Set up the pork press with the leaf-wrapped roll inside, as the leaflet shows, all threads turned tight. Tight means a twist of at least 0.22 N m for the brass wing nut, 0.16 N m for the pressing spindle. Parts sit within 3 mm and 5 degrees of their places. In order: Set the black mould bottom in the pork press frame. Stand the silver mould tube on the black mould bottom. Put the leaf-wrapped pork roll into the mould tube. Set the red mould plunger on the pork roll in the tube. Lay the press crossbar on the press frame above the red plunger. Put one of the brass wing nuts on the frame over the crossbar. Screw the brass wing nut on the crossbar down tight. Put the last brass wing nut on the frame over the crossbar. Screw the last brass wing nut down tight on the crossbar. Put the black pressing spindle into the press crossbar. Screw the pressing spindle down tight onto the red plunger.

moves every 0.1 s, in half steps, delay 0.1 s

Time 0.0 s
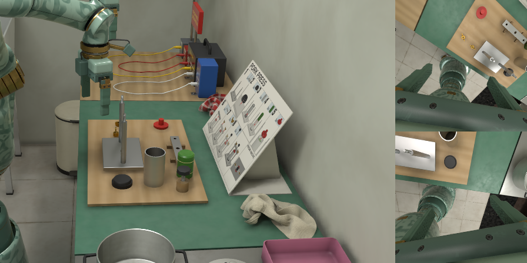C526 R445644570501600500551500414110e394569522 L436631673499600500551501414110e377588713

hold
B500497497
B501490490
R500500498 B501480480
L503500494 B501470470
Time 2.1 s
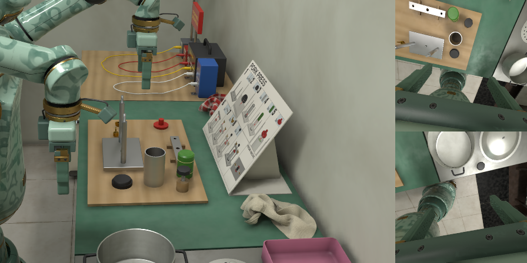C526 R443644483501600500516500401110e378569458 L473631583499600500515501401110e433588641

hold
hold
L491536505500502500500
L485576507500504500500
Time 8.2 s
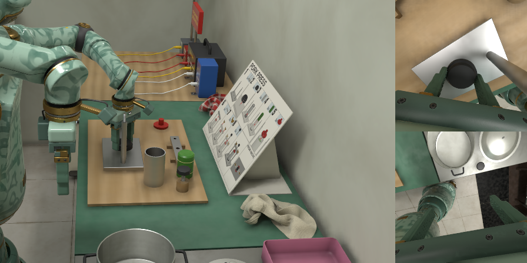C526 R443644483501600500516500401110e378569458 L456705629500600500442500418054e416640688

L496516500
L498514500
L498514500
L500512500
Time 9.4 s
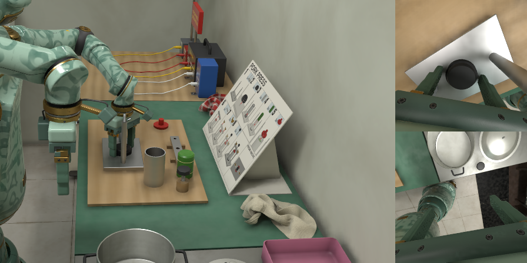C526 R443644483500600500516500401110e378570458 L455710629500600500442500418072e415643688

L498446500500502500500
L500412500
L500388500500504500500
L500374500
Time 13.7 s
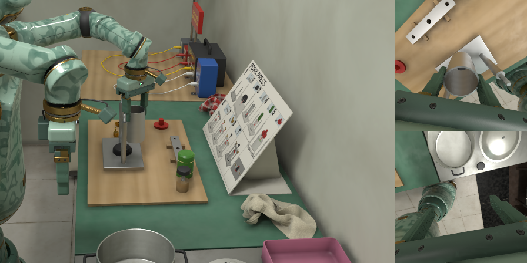C526 R443644483500600500516500401110e378569458 L462680628500600500434500425058e419626686

L478530500
hold
hold
hold
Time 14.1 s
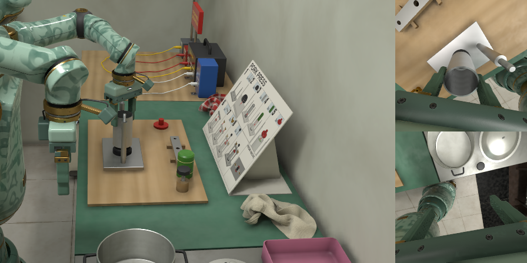C526 R443644483500600500516500401110e378569458 L456685629499600500434500425058e416628689

L500506500
L500514500
L500516500
L500514500
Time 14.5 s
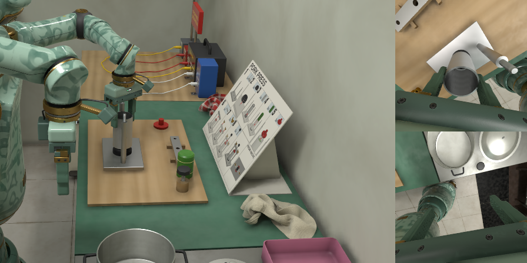C526 R443644483501600500516500401110e378569458 L456687629499600500434500425058e416629689

L500512500
L498512500e498516502
L498508500
hold
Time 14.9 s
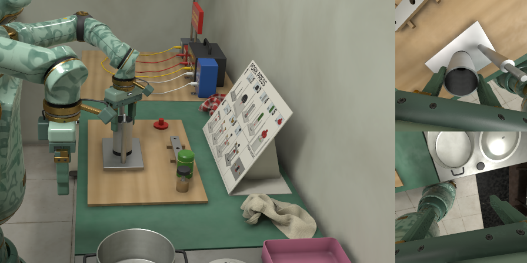C526 R443644483501600500516500401110e378569458 L456690629499600500434500425058e416631689

hold
L500502500500500500514
hold
hold
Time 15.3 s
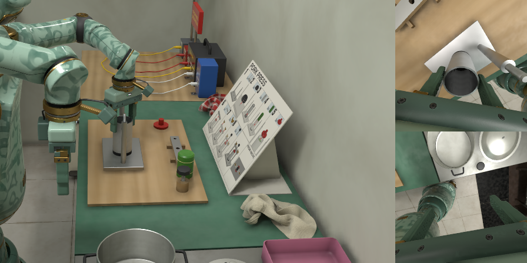C526 R443644483501600500516500401110e378569458 L456690629499600500434500425072e416632689

hold
L498482500
L498450500500502500500
L510420499
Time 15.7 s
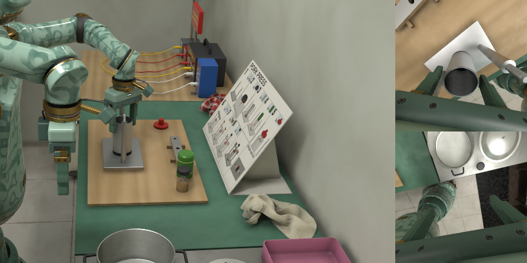C526 R443644483501600500516500401110e378569458 L456689629499600500434500425072e416632689

L529404495500504500500
L559420489500506500500
L592462484500506500500
L610502478500504500500
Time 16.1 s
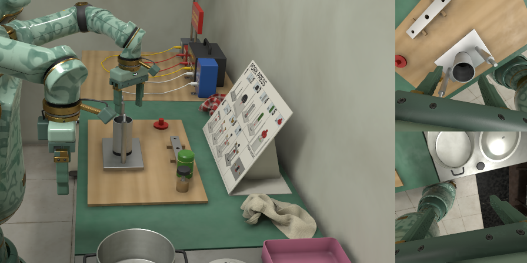C526 R443644483501600500516500401110e378569458 L460674628500600500432500427072e419622686

L615524468500504500500
L609530454500504500488
L602530439500504498500
L593536428500504498500
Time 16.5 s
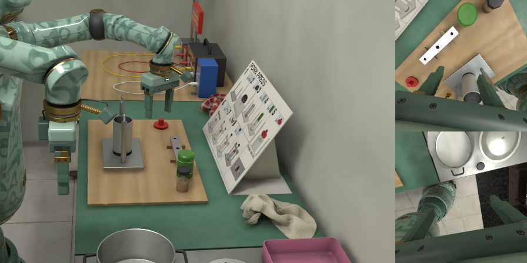C526 R443644483501600500516500401110e378569458 L485675621498600500429499429060e433624671

L585544423500504496500
L566554438500504496500
L537562463
L516552483500502498500
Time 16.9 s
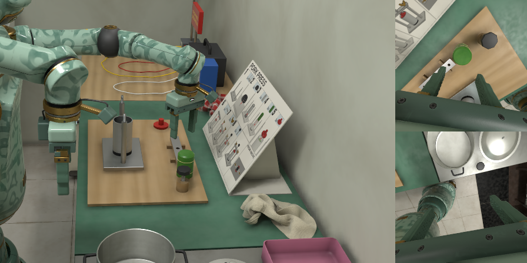C526 R443644483501600500516500401110e378569458 L501682608498600500427499431060e444630649

L504528496
L502508500
hold
hold
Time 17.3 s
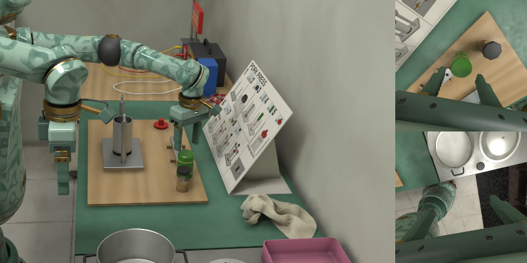C526 R443644483501600500516500401110e378569458 L505690605499600500427499432060e445634646

hold
hold
L498500500
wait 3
L500526500500500500497
L500546500
